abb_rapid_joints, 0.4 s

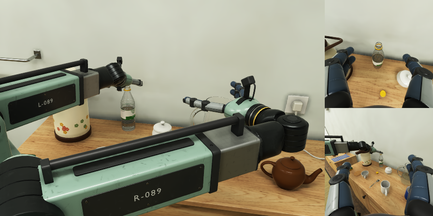R joints 17 92 70 86 -96 0, 566 -78 428, 20 98 -7, 98 -20 2, 126, tips 0 -75 146, 12 74 147, -12 74 147. L joints 15 85 52 -47 -39 147, 648 442 263, 59 63 -51, 73 -68 0, 112, tips 0 65 146, 12 -64 147, -12 -64 147. Torso joints 702. Camera -32 -554 779, 59 66 -46, 75 -66 2
T_ROB_R: MoveAbsJ [17.4,91.6,70.3,86.1,-96.0,0.2], vmax, fine, tool0;
T_ROB_R: g_MoveTo 126.1;
T_ROB_R: Set_thumb [0.0,-74.9,145.6];
T_ROB_R: Set_index [11.5,73.6,146.7];
T_ROB_R: Set_middle [-11.5,73.6,146.7];
T_ROB_L: MoveAbsJ [14.6,84.5,52.0,-46.8,-39.4,147.2], vmax, fine, tool0;
T_ROB_L: g_MoveTo 111.7;
T_ROB_L: Set_thumb [0.0,65.1,145.6];
T_ROB_L: Set_index [11.5,-63.8,146.7];
T_ROB_L: Set_middle [-11.5,-63.8,146.8];
Set_torso [702.5];

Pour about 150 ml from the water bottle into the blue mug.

T_ROB_L: MoveAbsJ [13.9,83.7,54.3,-49.2,-39.7,150.2], vmax, fine, tool0;
T_ROB_L: g_MoveTo 111.4;
T_ROB_L: Set_thumb [0.0,64.8,145.8];
T_ROB_L: Set_index [11.5,-64.1,147.1];
T_ROB_L: Set_middle [-11.5,-64.1,147.1];
